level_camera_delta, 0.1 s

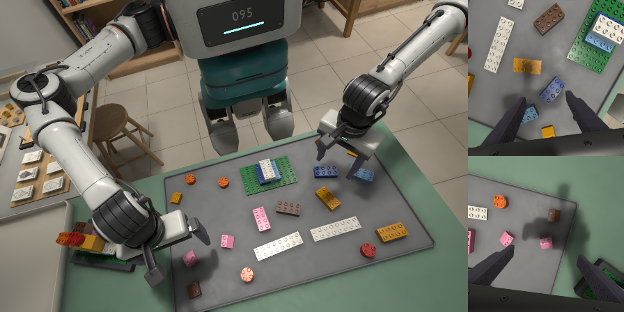R -221 589 115, 0 100 0, -94 0 -33, 128. L 188 617 331, -1 100 0, -72 -1 69, 79. Base. Camera 1470, -13 84 52, 99 15 0

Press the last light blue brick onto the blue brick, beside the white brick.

R500500500500500500501 L553508495500480499500 B500500500
